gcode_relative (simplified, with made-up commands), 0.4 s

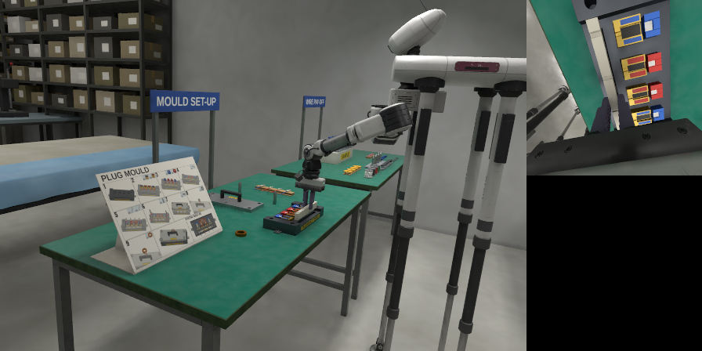R 504 195 73, 1 -1 -100, 98 -21 1, 13. Base. Camera 268 1665 523, 28 -94 -22, -95 -29 6

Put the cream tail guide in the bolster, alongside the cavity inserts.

G91 G1 X-0.1 Y-0.9 Z-15.7 A0.4 B-0.3 C0.4 S0.1
